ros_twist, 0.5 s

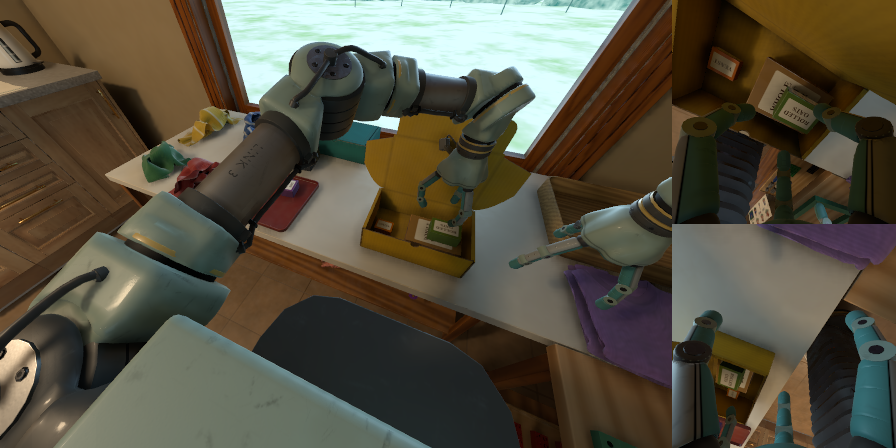R 470 -276 148, 12 7 -99, -98 15 -10, 142, tips 0 -82 147, 71 41 147, -70 41 147. L 552 -59 142, 0 0 -100, 87 -49 0, 74, tips 0 46 146, 39 -22 146, -39 -23 146. Base. Head 23 49. Camera 98 28 521, 61 26 -75, 39 -92 0

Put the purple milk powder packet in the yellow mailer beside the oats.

right_twist: {linear: {x: 0.000, y: 0.001, z: 0.000}, angular: {x: 0.00, y: 0.00, z: 0.00}}
right_gripper: {position: 0.142}
right_thumb: {thumb_x: 0.000, thumb_y: 0.000, thumb_z: 0.000}
right_index: {index_x: 0.000, index_y: 0.000, index_z: 0.000}
right_middle: {middle_x: 0.000, middle_y: 0.000, middle_z: 0.000}
left_twist: {linear: {x: 0.020, y: 0.236, z: 0.001}, angular: {x: 0.00, y: 0.00, z: -0.20}}
left_gripper: {position: 0.079}
left_thumb: {thumb_x: 0.000, thumb_y: 0.003, thumb_z: 0.002}
left_index: {index_x: 0.003, index_y: -0.002, index_z: 0.001}
left_middle: {middle_x: -0.003, middle_y: -0.001, middle_z: 0.001}
cmd_vel: {linear: {x: 0.000, y: 0.000}, angular: {z: 0.000}}
head: {pan: 0.00, tilt: 0.00}
